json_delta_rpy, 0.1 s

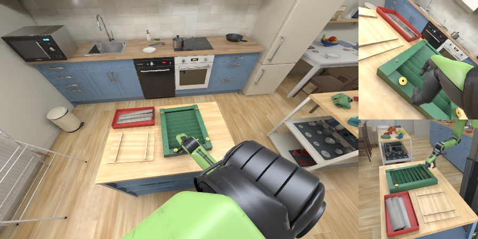R 390 -248 96, -1 0 -100, 96 -26 -1, 23, tips 17 20 106, 17 73 108, 7 44 74, -10 40 66. Base. Head -35 52. Camera 112 -43 818, 51 -35 -79, -57 -82 0

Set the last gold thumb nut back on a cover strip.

{"arm": {"position": {"x": 2.2, "y": 7.6, "z": 0.1}, "rotation": {"roll": 0.0, "pitch": 0.0, "yaw": 1.3}}}
